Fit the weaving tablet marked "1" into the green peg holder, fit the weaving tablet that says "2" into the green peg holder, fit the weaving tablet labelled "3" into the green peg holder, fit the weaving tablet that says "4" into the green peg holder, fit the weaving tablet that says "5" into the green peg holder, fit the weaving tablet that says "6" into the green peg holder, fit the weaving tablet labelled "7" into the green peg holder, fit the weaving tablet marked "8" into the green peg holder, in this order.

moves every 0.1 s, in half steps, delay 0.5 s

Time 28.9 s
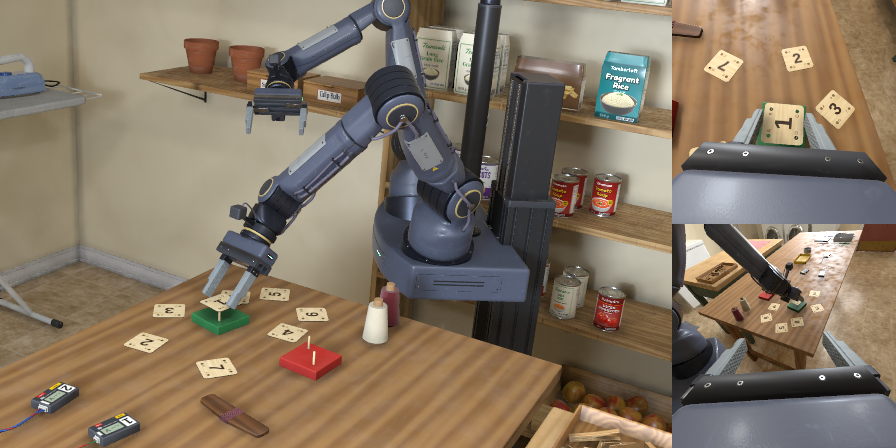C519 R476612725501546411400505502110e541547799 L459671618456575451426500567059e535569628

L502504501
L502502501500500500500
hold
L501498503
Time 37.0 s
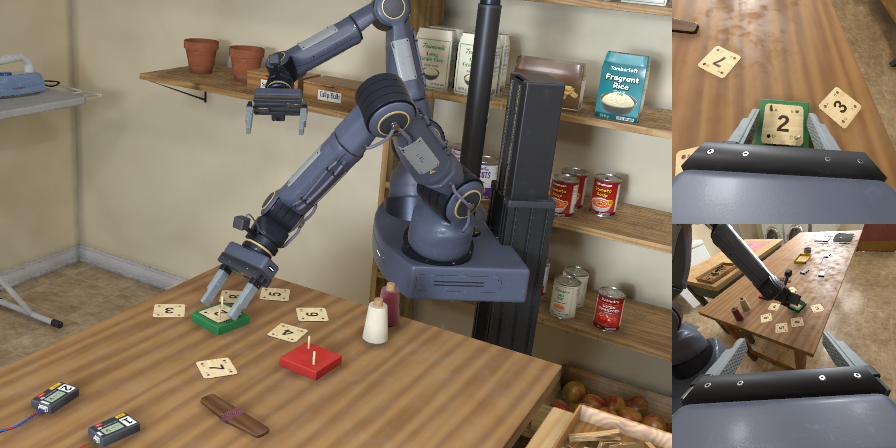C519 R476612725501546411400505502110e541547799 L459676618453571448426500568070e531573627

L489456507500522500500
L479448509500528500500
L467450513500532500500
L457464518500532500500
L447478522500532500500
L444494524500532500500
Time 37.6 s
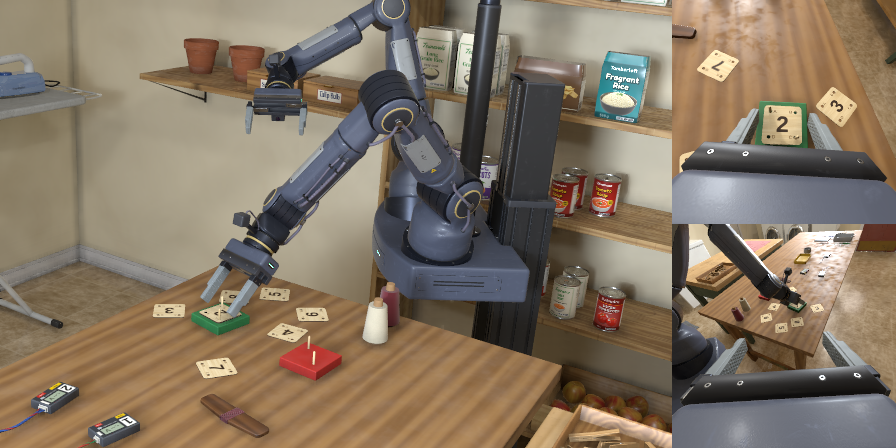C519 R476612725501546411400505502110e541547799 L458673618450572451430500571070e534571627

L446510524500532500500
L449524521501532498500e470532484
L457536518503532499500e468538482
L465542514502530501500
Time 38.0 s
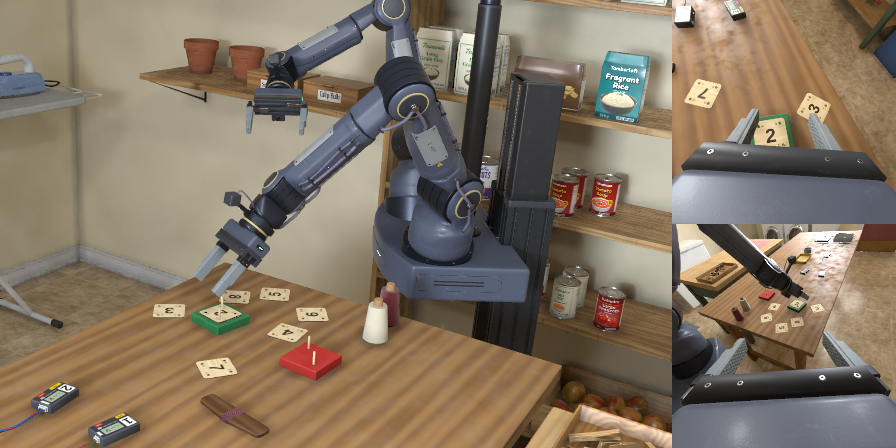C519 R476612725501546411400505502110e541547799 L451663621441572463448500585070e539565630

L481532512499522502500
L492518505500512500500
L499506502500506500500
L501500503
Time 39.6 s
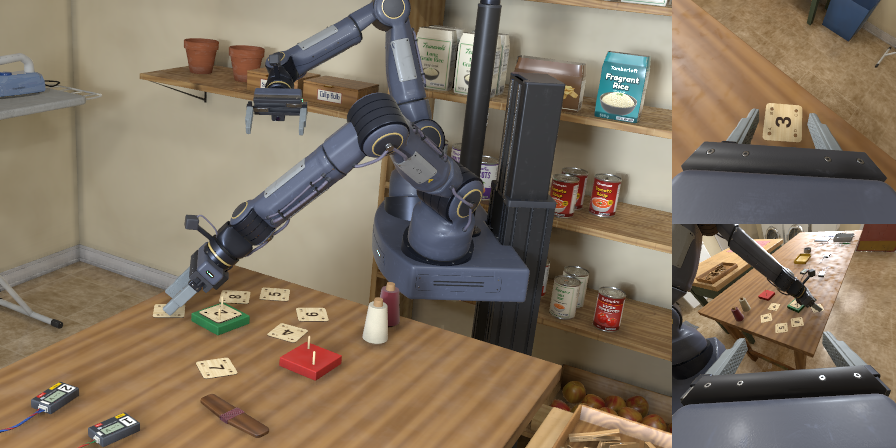C519 R476612725501546411400505502110e541547799 L433679629432573491487500599070e528582621

hold
L502504501500500500497
hold
L502504501500500500497
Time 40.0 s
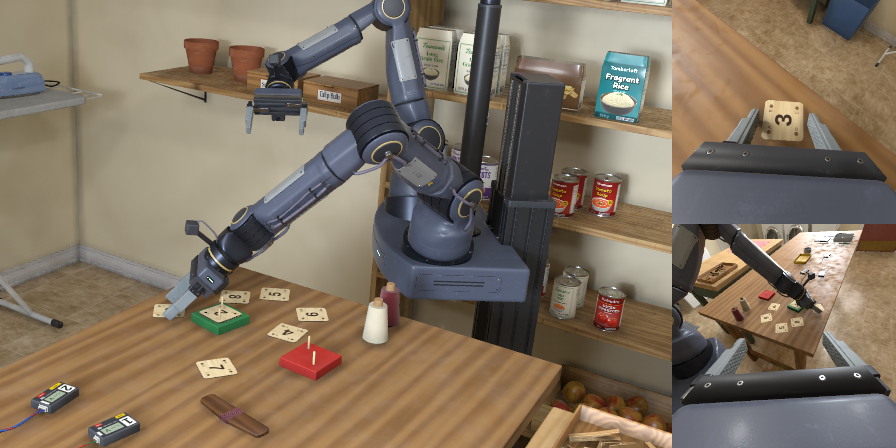C519 R476612725501546411400505502110e541547799 L433681629432573491487500599068e528584620

hold
L502504501501500498497
hold
L502504501501500498497
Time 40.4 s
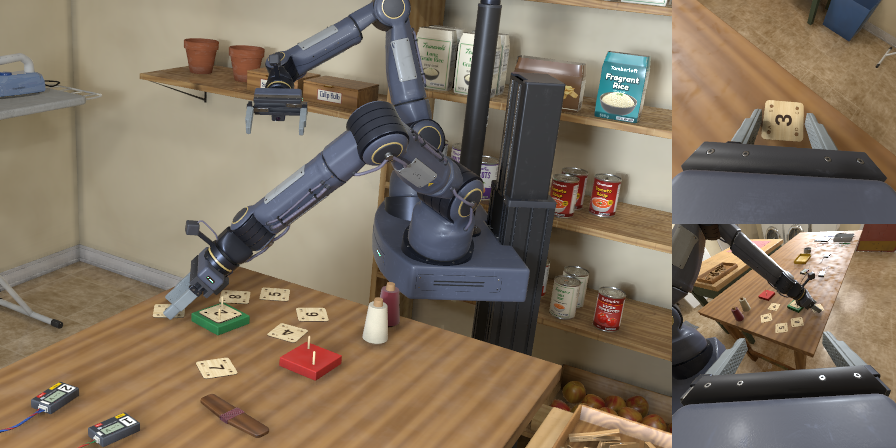C519 R476612725501546411400505502110e541547799 L433681629431572491487500599062e528584619

L502504501500500500497
L502502501500500500497
L504504501501500498497
L504504501501500498497
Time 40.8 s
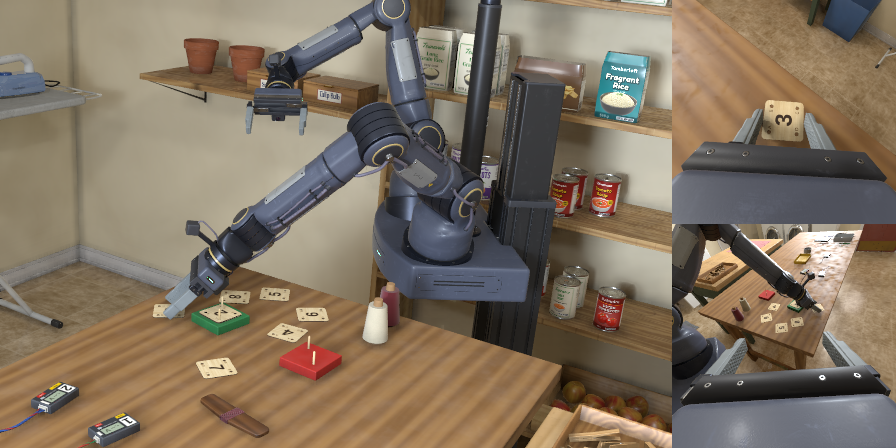C519 R476612725501546411400505502110e540547798 L433681629431572491487500599060e528584619

L502504501500500500497
L502502501500500500497
L504504501501500498497
L504504501501500498497
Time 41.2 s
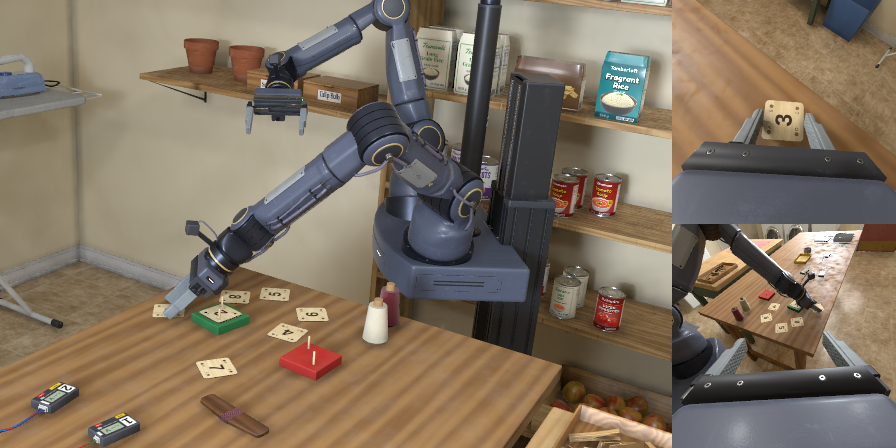C519 R476612725501546411400505502110e540547799 L433681629431572491487500599059e528584619

hold
L502500501500500500497
L502490501500494500497
L504472500500484500500
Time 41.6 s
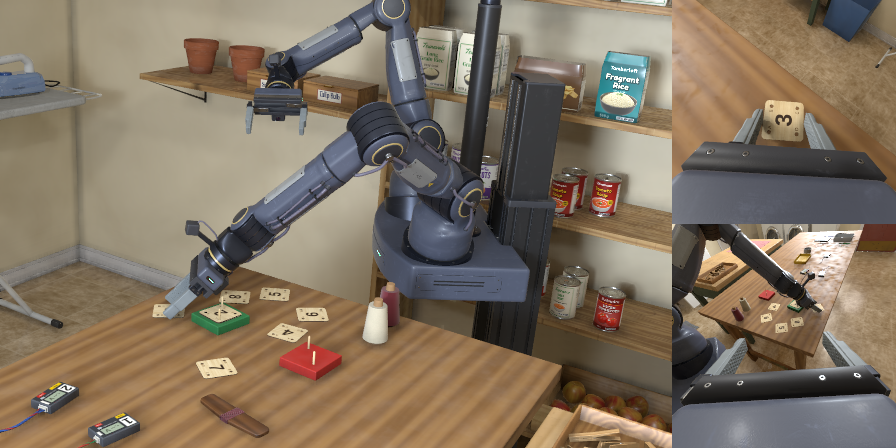C519 R476612725501546411400505502110e541547799 L433681629431572491487500599059e528584619

L511448498500474500497
L523438496500466500497
L540448490500462500497
L557464485500464500497
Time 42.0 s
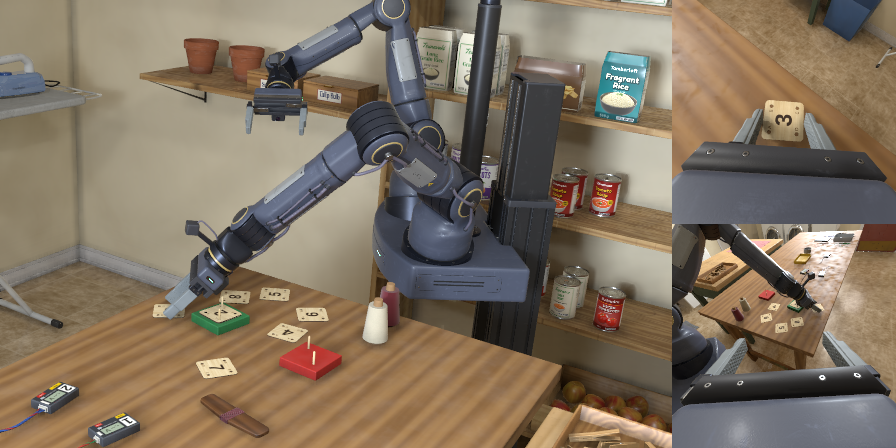C519 R476612725501546411400505502110e541547799 L433681628432572491486500599059e528584620

L568478483500464500497
L573488483500462500497
L572496480498462499497
L569500481499464497497
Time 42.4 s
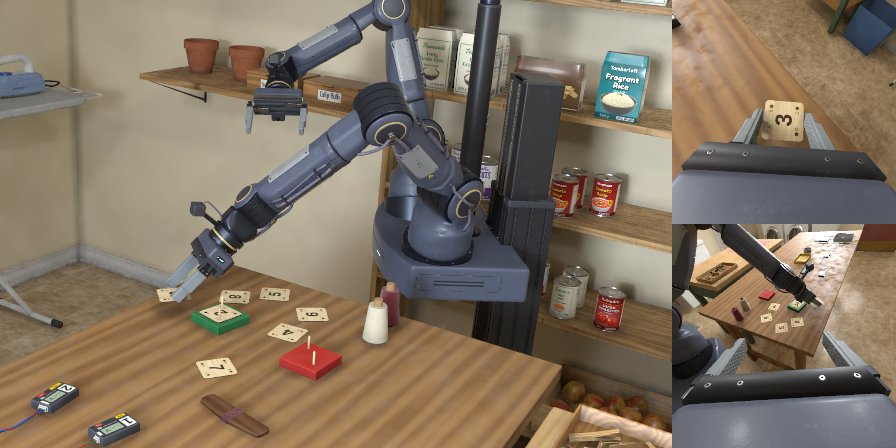C519 R476612725501546411400505502110e541547799 L436670628435572477466500594059e530576624

L554506486501472498497
L534510494500480500497
L516510497
L504506500
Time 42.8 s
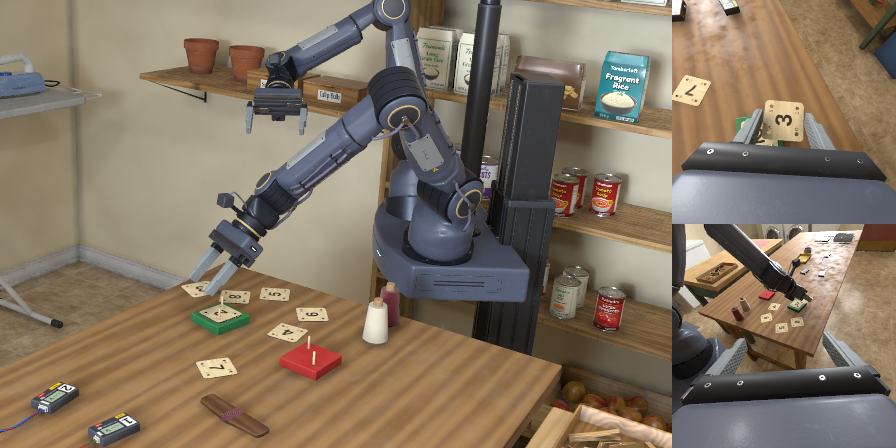C519 R476612725501546411400505502110e541547799 L451666624444572459441499581059e536569627

L502502501
L502500501500500500497
L502498501500500500497
L502498501500500500497
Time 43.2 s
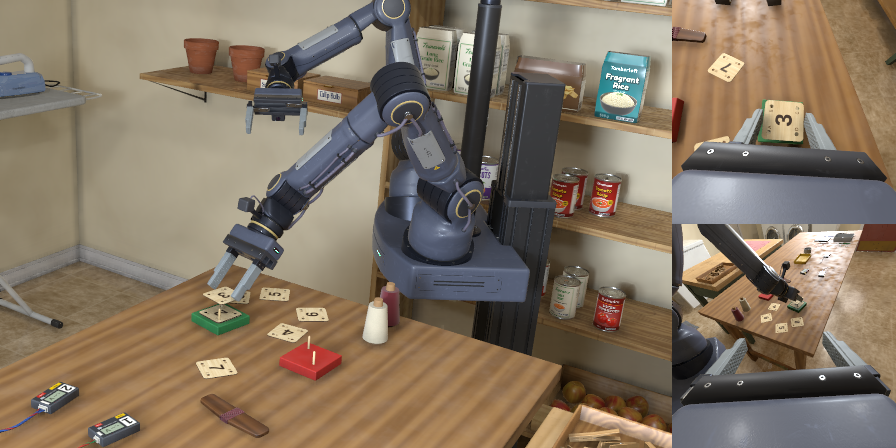C519 R476612725501546411400505502110e541547799 L461668621453572450427500568059e537568628

L500498500500500500497
L495500496500500500497
L492500493500498500497
L494502493
L499502497
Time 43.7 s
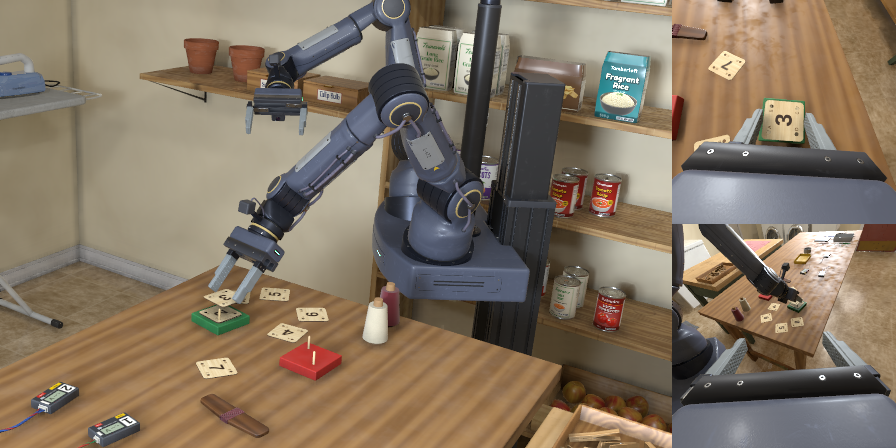C519 R476612725501546411400505502110e541547799 L461668621453573450427500568059e537568628

L501506498
L502508501
L502510501
L502510501
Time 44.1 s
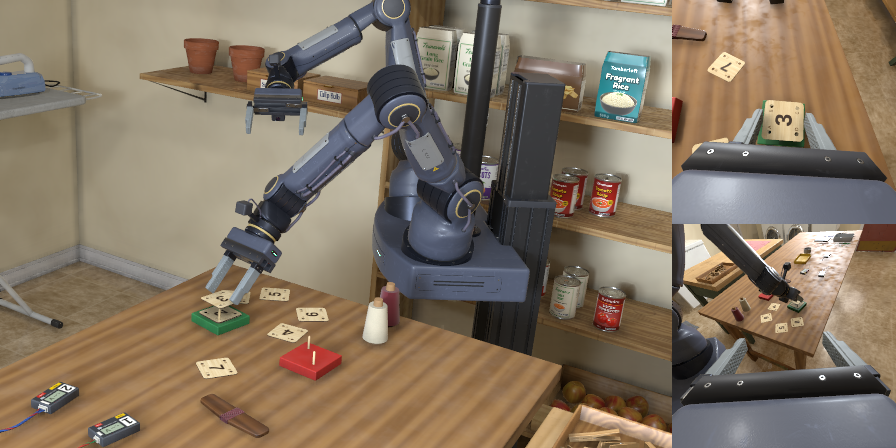C519 R476612725501546411400505502110e541547799 L460669620454573449426500567059e536569627

L502512501
L502514501
L502514501
L502512501500500500511
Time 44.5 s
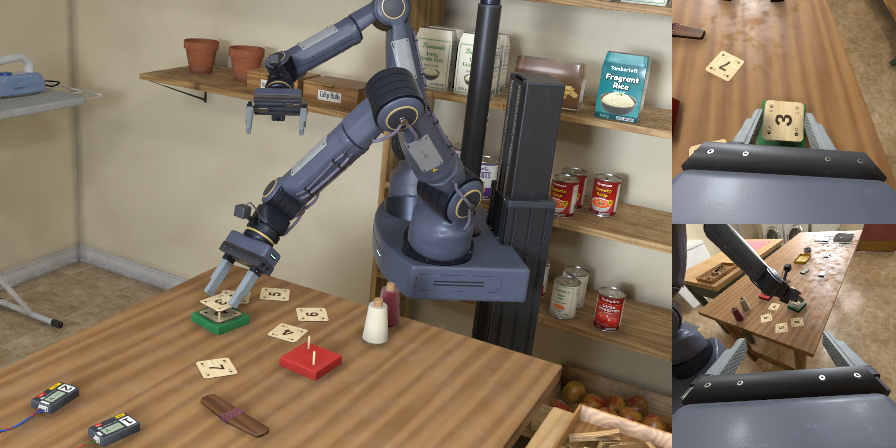C519 R476612725501546411400505502110e541547799 L459671619454573449426500567059e535570627

hold
L502502501
hold
hold
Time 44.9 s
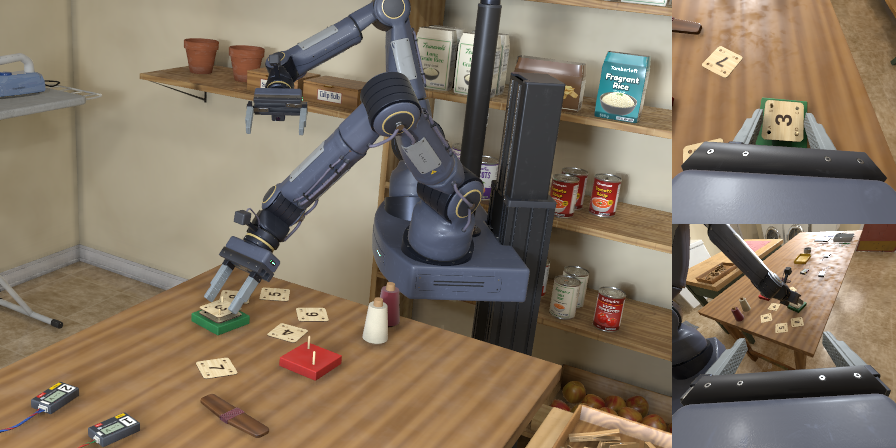C519 R476612725501546411400505502110e541547799 L459674619454573449426500567059e533572626

hold
hold
hold
L504480501500496500500
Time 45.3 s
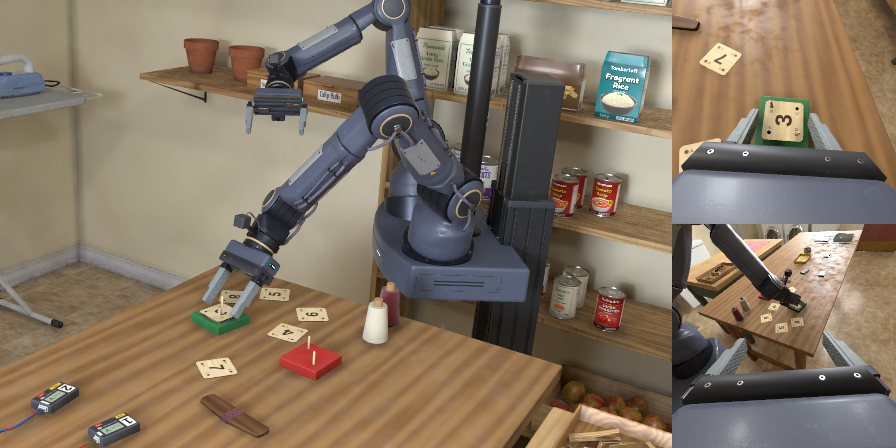C519 R476612725501546411400505502110e541547799 L460675619454573449426500567070e532573625

L509460499502492501500
L537452493502486501500
L568460485503480499500
L588478478503478499500
L597502477501478496500
L599522476501478496500
L590530478503480499500
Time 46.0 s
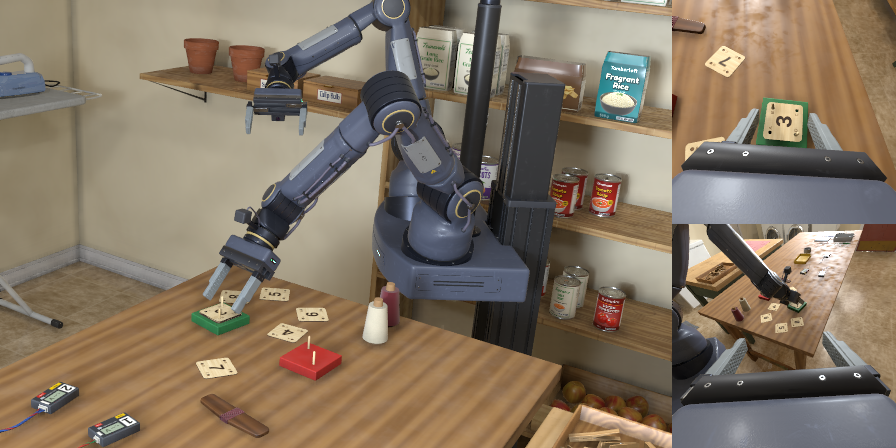C519 R476612725501546411400505502110e541547799 L460671619455573448424500565070e534571627

L563528486503484499500
L535522492501490498500
L513512499
L504502500
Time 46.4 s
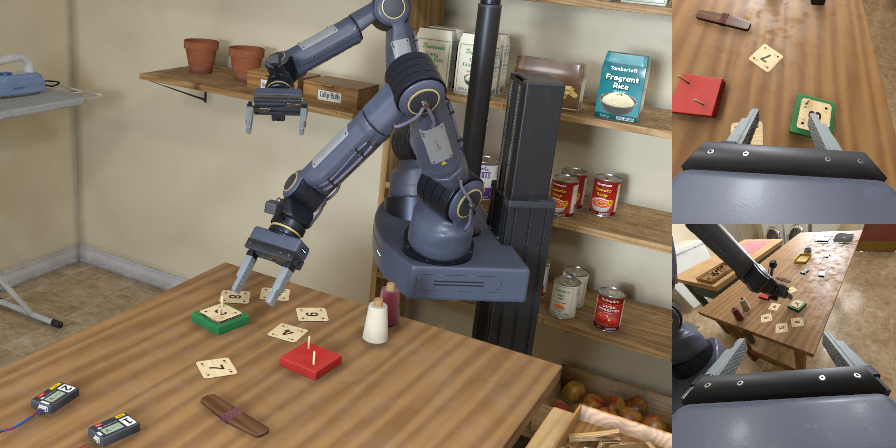C519 R476612725501546411400505502110e541547799 L478667615465574443415500552070e545563629

hold
hold
L502510501
L502524501
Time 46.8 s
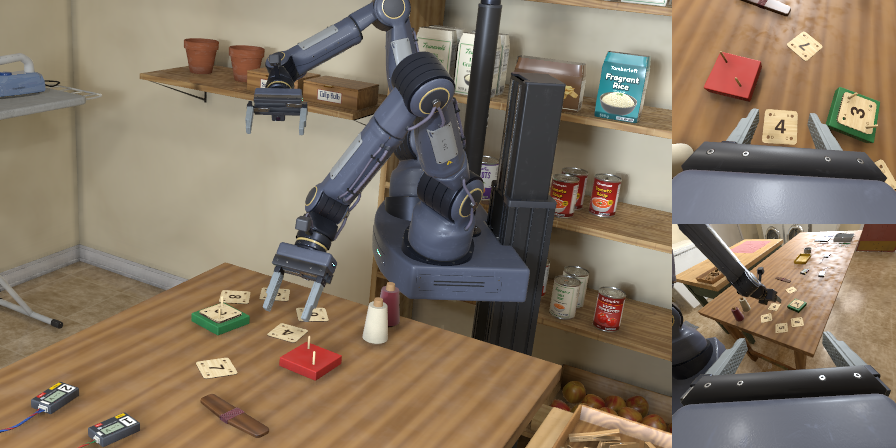C519 R476612725501546411400505502110e540547798 L492673611472576441409500542070e547563628

L502528501
L502524501e486524482
L502518501
L502512501500500500497
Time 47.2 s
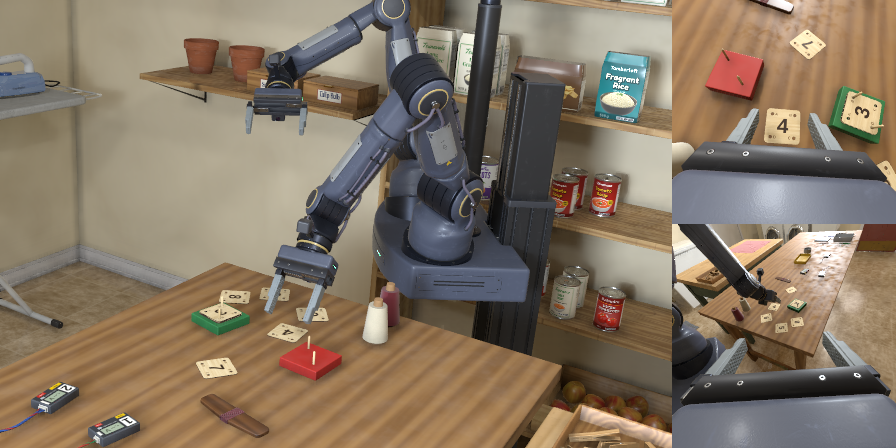C519 R476612725501546411400505502110e540547798 L492674611473576440409500542070e546563628

L502508501
L502506501500500500497
L502504501500500500497
L502504501500500500497
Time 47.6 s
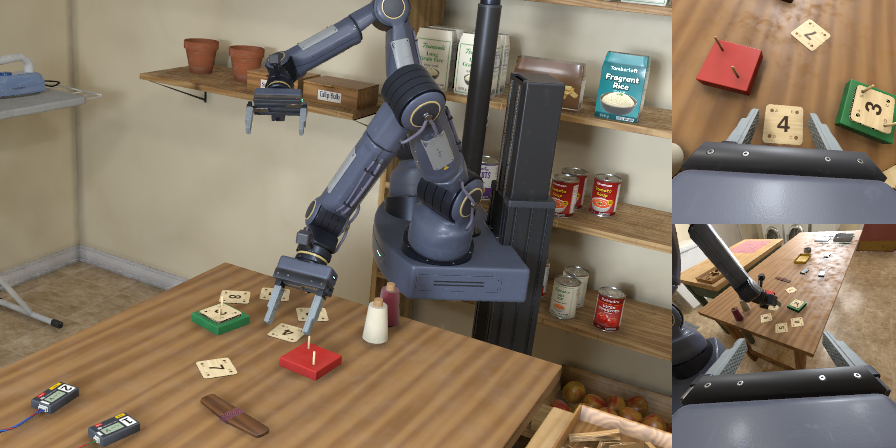C519 R476612725501546411400505502110e540547799 L492680611473576440409500542070e543568624

hold
L502504501502500501497
hold
L502504501502500501497
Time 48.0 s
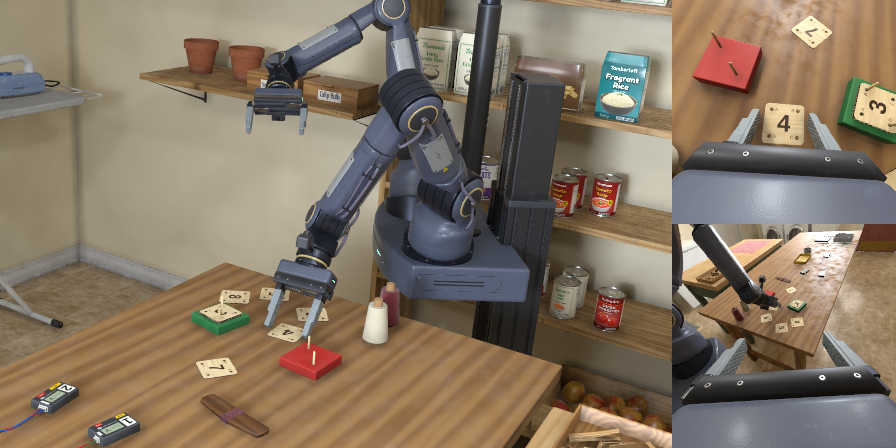C519 R476612725501546411400505502110e541547799 L492681611473575440409500542068e542570623

hold
L499504502500500500497
hold
L502504501502500501497
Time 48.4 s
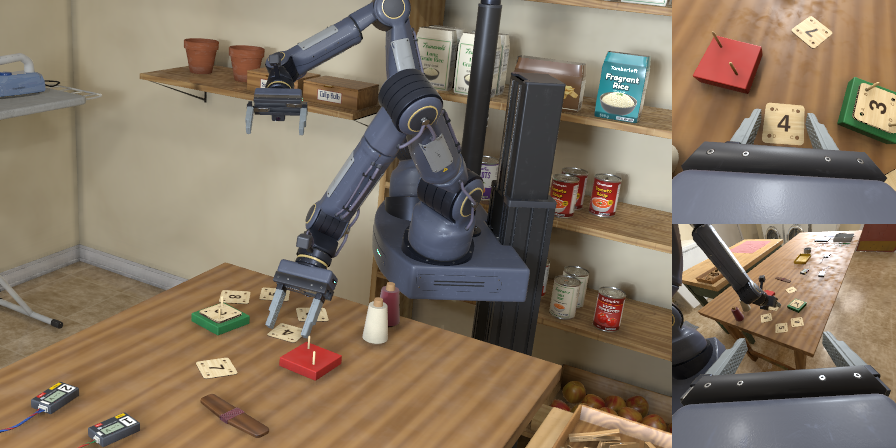C519 R476612725501546411400505502110e540547798 L492681611473575440409500542064e542570623

L502504501
L502500501503502499497
L497486501503504499497
L490466503500508500497
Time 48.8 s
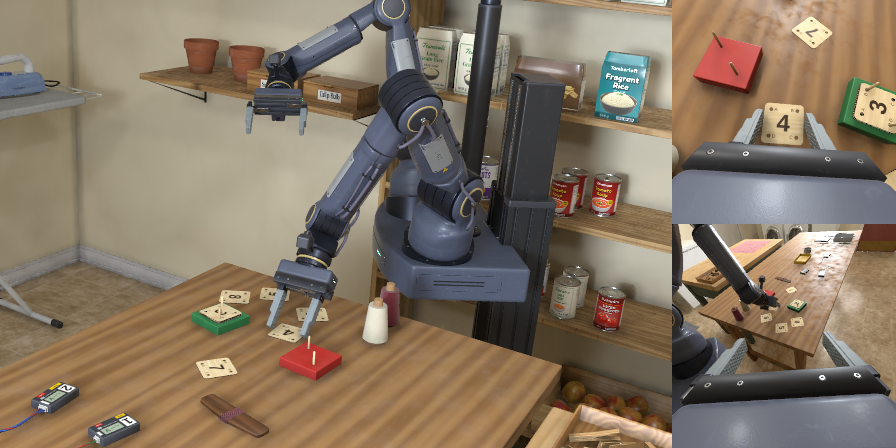C519 R476612725501546411400505502110e540547798 L492681611473575440409500541060e541570623

L469448509499514502497
L444440517500520500497
L426452521500522500497
L414468523500522500497
L412484524500520500497
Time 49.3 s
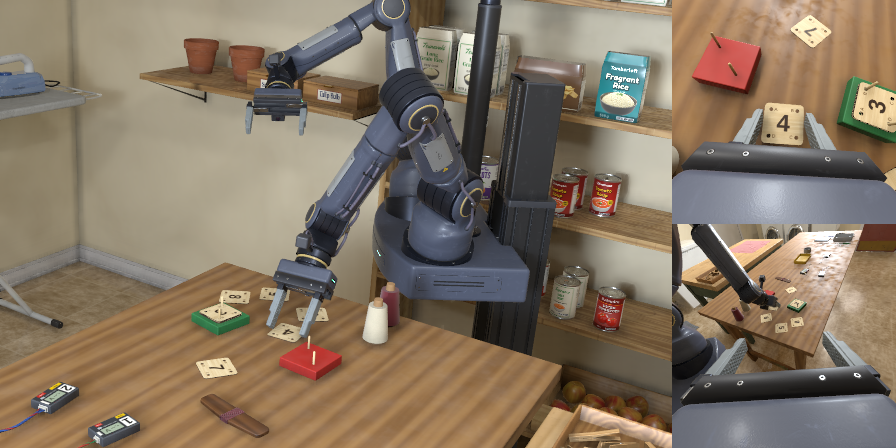C519 R476612725501546411400505502110e540547798 L492680611472576441410500543059e543569624

L414492525501520503497
L433498519499516502497
L459502512500510500497
L480504507500506500500
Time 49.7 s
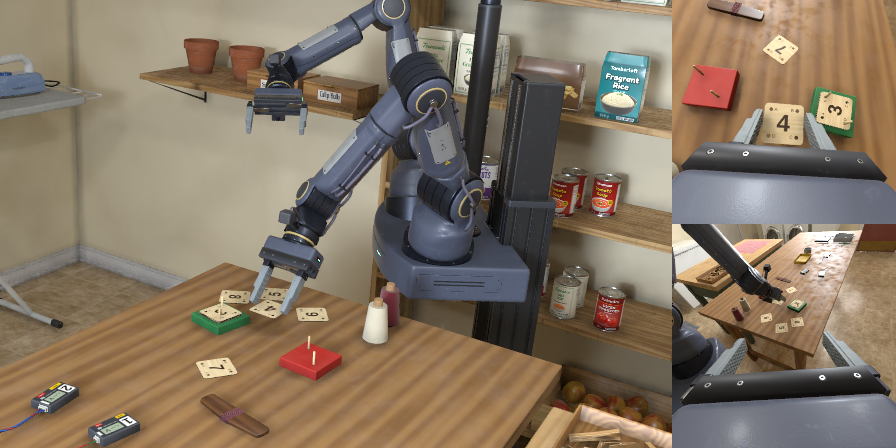C519 R476612725501546411400505502110e541547799 L481669614464576445416500554059e546563629

L495504502
hold
hold
hold
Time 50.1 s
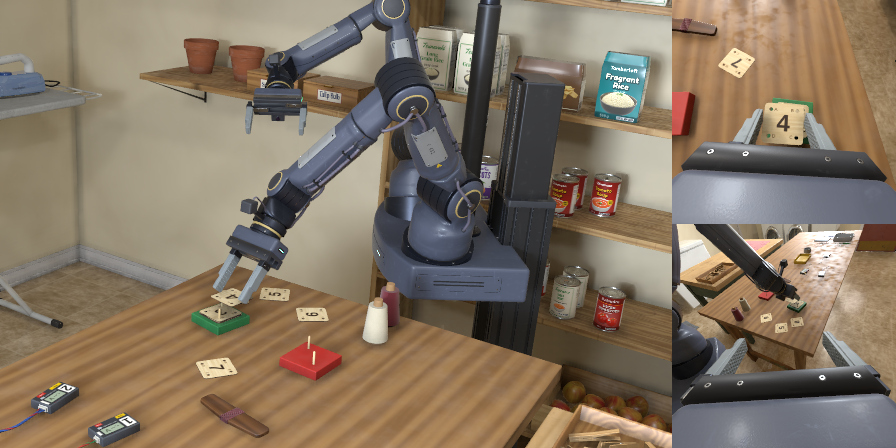C519 R476612725501546411400505502110e541547799 L463667619457576451425500566059e539566629

hold
hold
L504500501
hold
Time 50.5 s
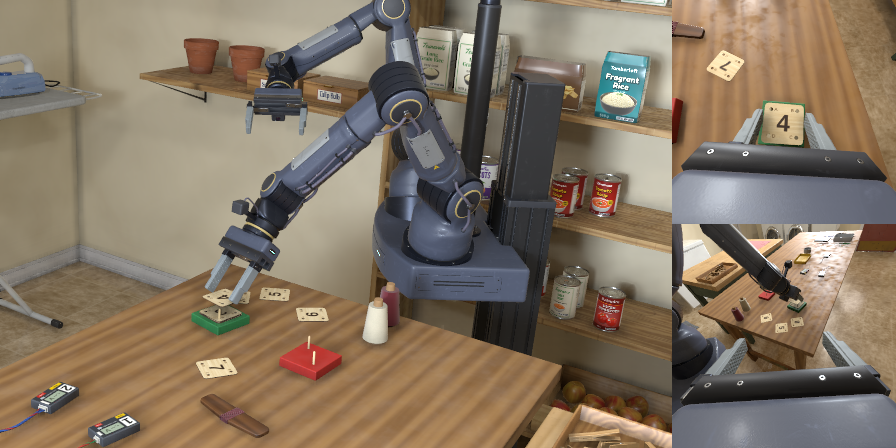C519 R476612725501546411400505502110e541547799 L460668619456576452426500568059e537568628

hold
L502498501
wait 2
L497498497
L494500493
L496502494
L499502497
L500504500
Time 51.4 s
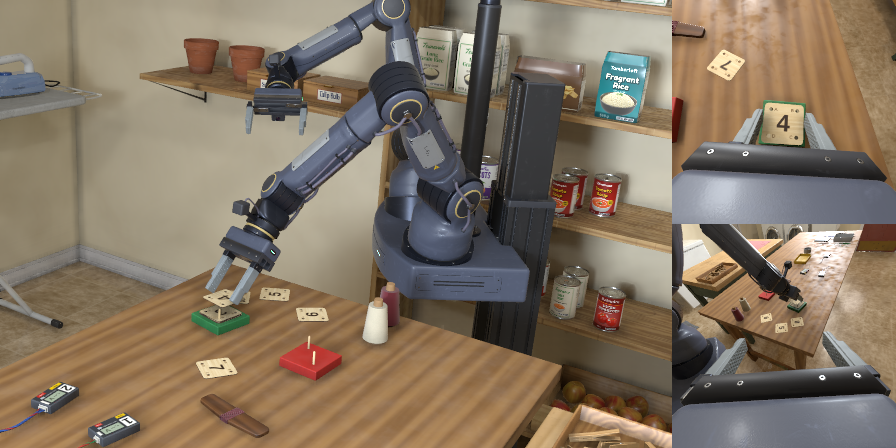C519 R476612725501546411400505502110e541547799 L460669619456576452426500568059e537568628

L502508501
L502510501e495512490
L502510501
L502512501
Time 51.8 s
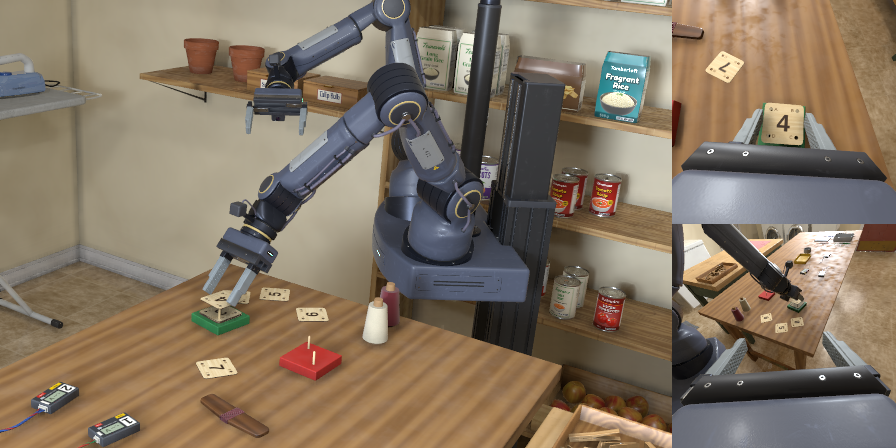C519 R476612725501546411400505502110e541547799 L459669618456576452426500568059e536568628

L501512503
L502512501
L502510501500500500511
L502508501
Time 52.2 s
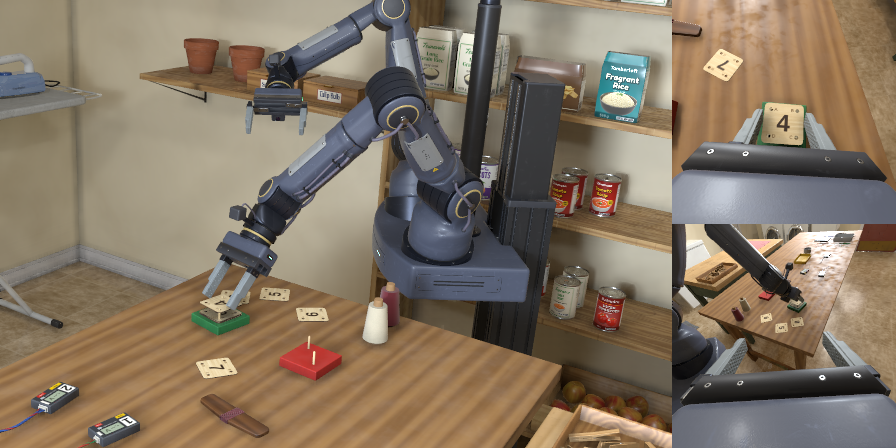C519 R476612725501546411400505502110e541547799 L459671618456576452426500567059e535570627

hold
hold
hold
hold
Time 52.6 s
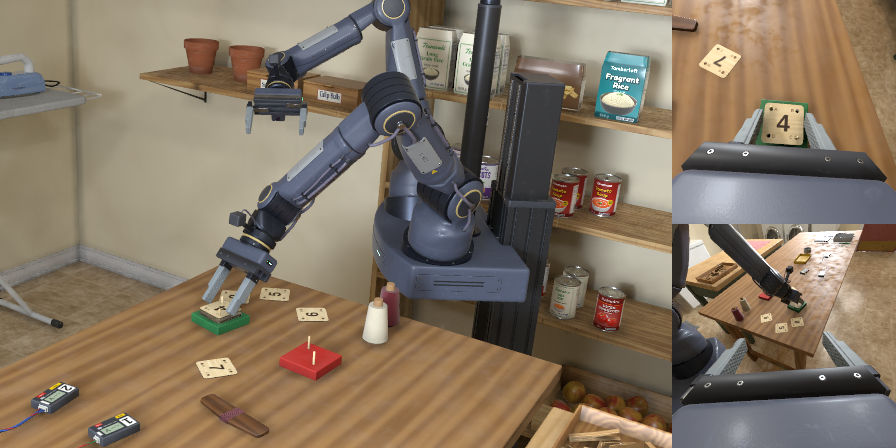C519 R476612725501546411400505502110e541547799 L459674618456576452426500567059e534572626

hold
hold
L503484503499506502500
L505470508499514502500
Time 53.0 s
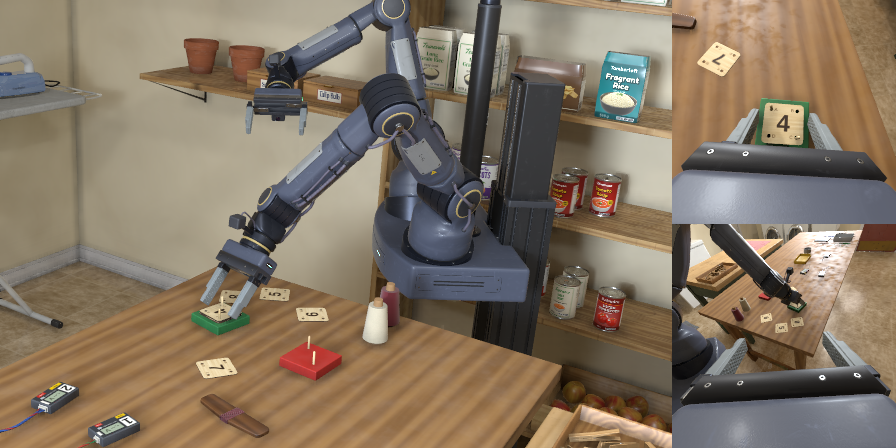C519 R476612725501546411400505502110e541547799 L459675618456576452426500568070e533573626

L514458520500522500500
L521450534501530498500
L529456547501534498500
L536468557500534500500
L537484559500532500500
L539492562500532500500
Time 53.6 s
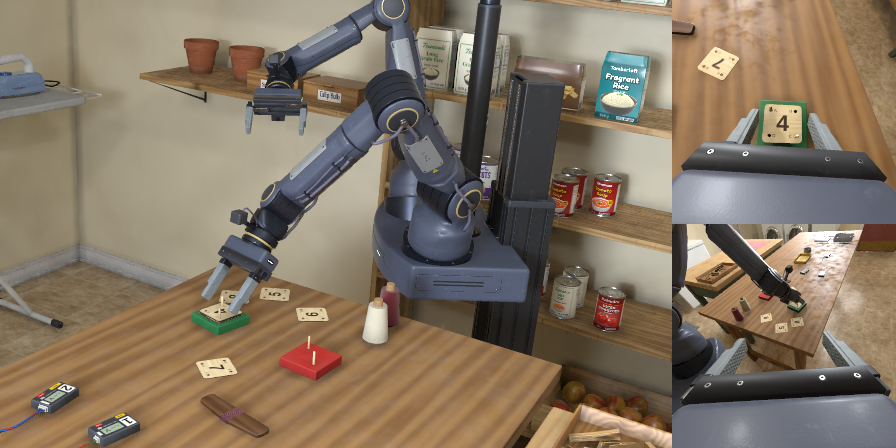C519 R476612725501546411400505502110e541547799 L459672619453575454430500571070e536570626

L539500562502532501500
L539508562501532498500
L539516560501532498500
L537524559500532500500
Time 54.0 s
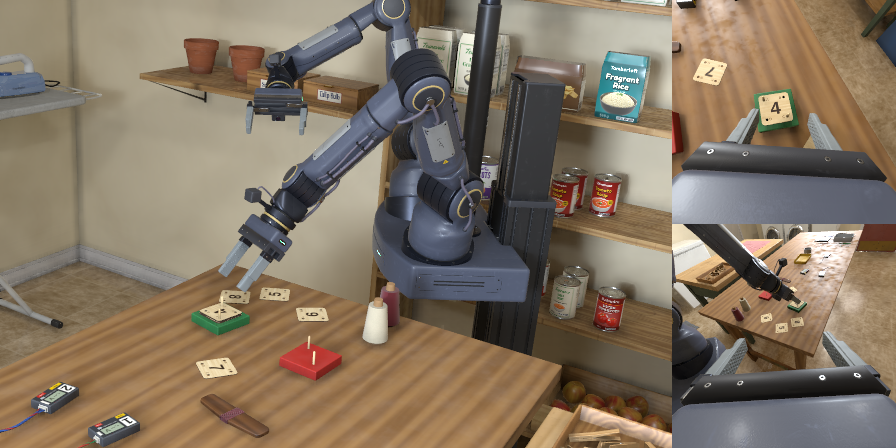C519 R476612725501546411400505502110e541547799 L465663628444576466449500586070e547561630

L535534554500534500500
L531540548500532500500
L520532531502522501500
L513520518502514501500
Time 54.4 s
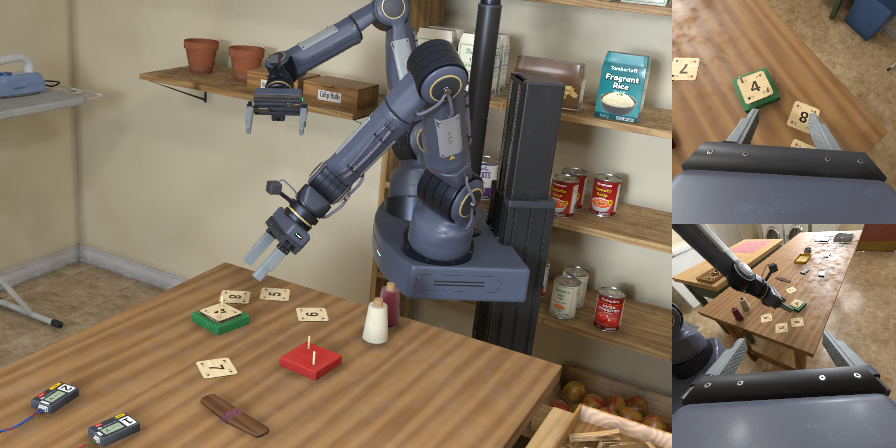C519 R476612725501546411400505502110e540547798 L473663642438576481471500596070e554557632

L505508508
hold
hold
hold
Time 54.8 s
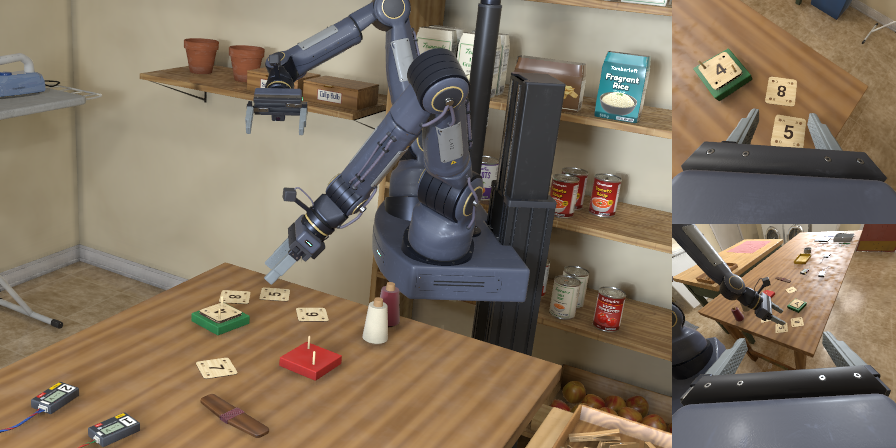C519 R476612725501546411400505502110e540547798 L481670654435576497495501600070e553562626

L503512499
L502524501
L502528501
L502524501
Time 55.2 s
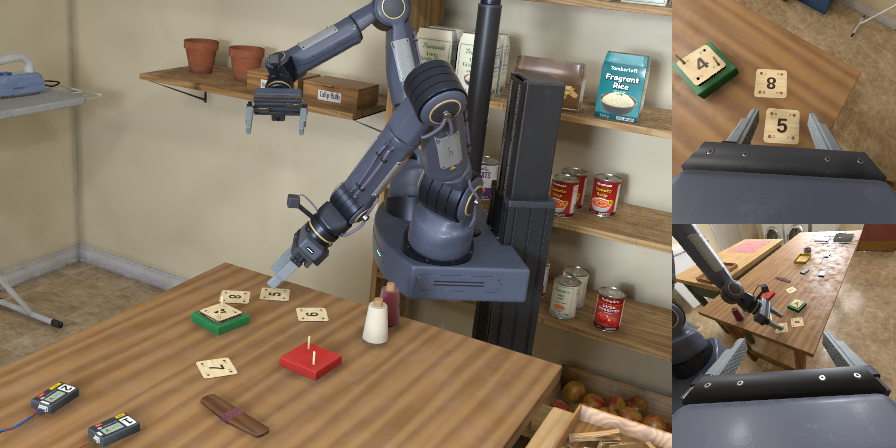C519 R476612725501546411400505502110e540547798 L482673656435576501502500600070e552565623

L502520501
L502514501500500500497
L502508501500500500497
L502504501
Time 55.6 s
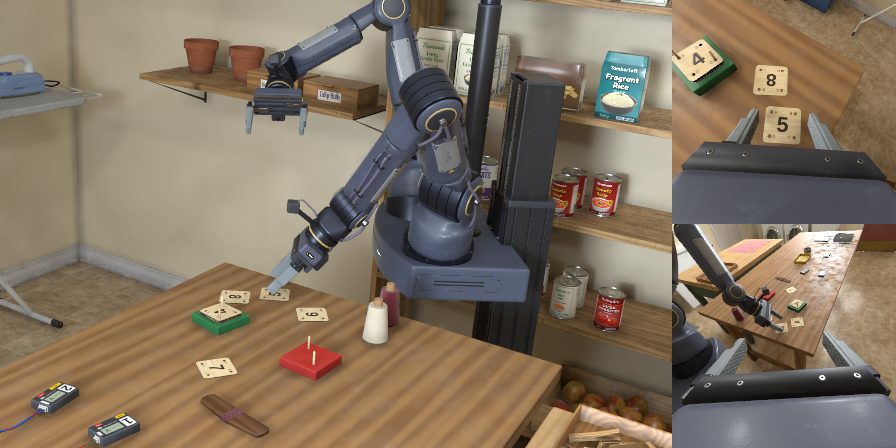C519 R476612725501546411400505502110e540547799 L482677656435576501502500600070e550568621

L502504501501500498497
L500504500501500498497
L502504501500500500497
L502504501500500500497
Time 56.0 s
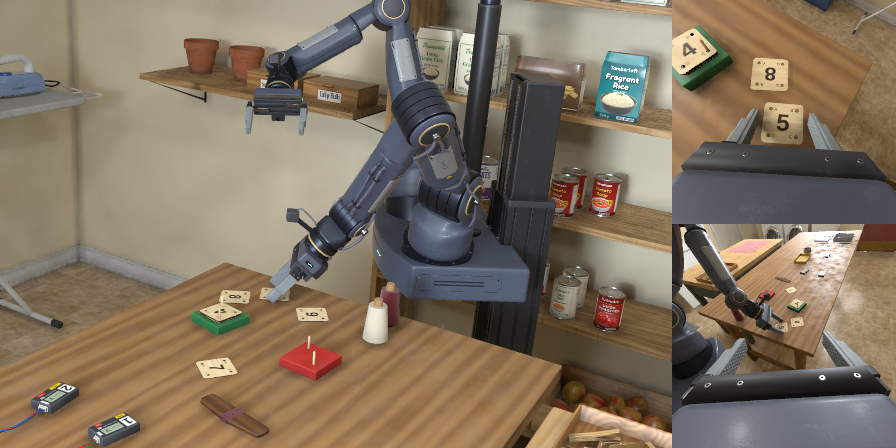C519 R476612725501546411400505502110e540547799 L482681656435576501502500600070e547574617

L500504500501500498497
hold
L500504500500500500497
hold
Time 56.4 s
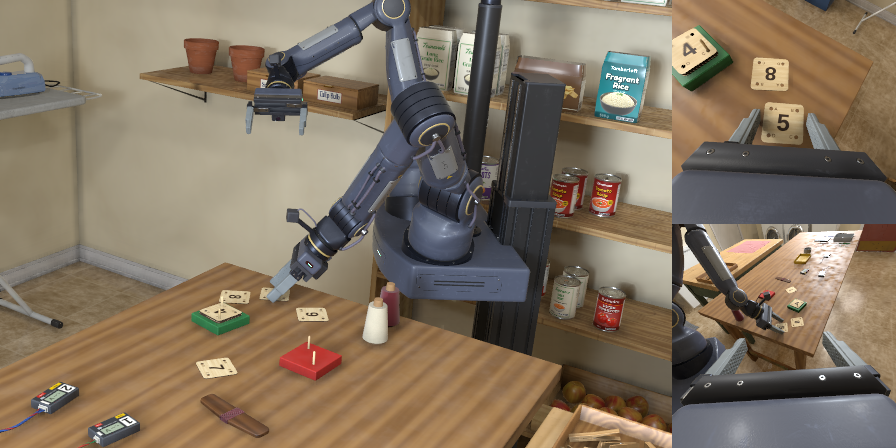C519 R476612725501546411400505502110e540547798 L482681656435576501502500600065e547574617

L500504500500500500497
hold
L503504499501498498497
L503500499501498498497
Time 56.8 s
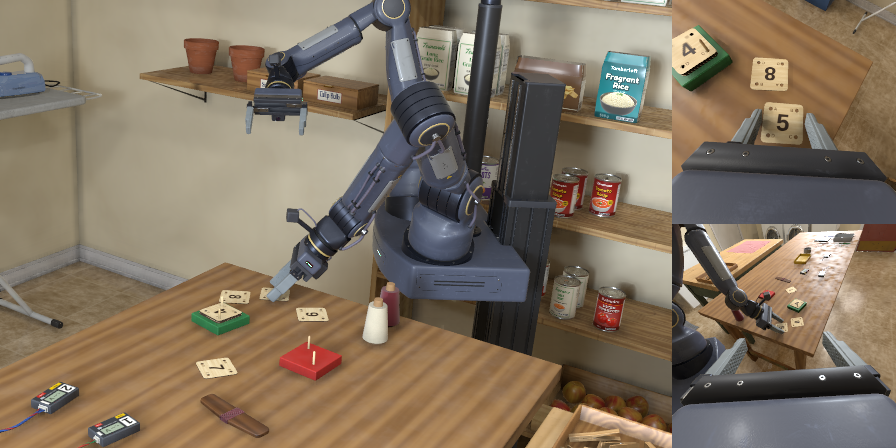C519 R476612725501546411400505502110e540547798 L482681656435576501502500600060e547574617

L503488499501492498497
L503468499500484500497
L500442496500476500497
L494428487500466500497
L479444466500462500497
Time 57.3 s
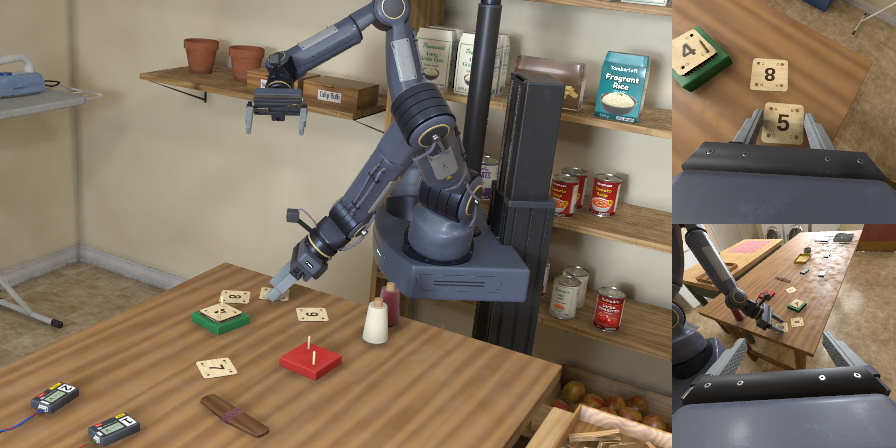C519 R476612725501546411400505502110e540547798 L482681656435576501502500600059e547574617

L464470442500462500497
L457488428500462500497
L456496425500462500497
L457500426498462499497
